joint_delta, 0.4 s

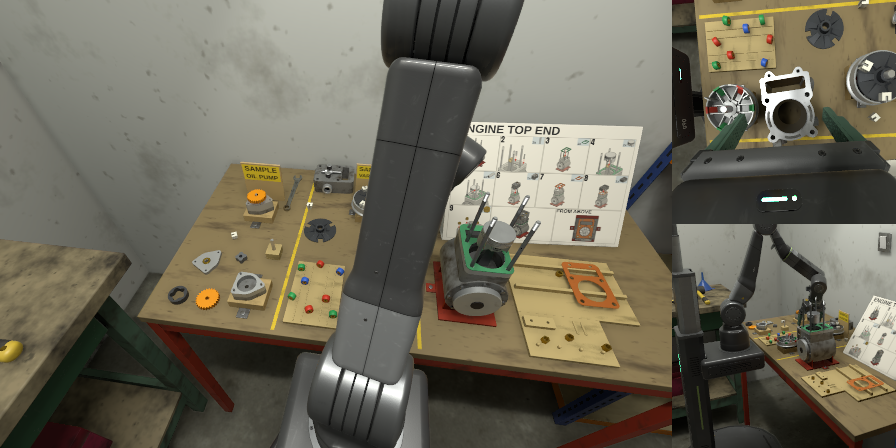R joints 11 30 98 25 61 62, 446 -53 963, -3 39 -92, 100 5 -1, 110. Torso joints 474. Base. Head 9 46. Camera -88 12 1517, 69 11 -72, 15 -99 0

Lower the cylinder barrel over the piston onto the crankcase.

R496520482487501475501 E499499
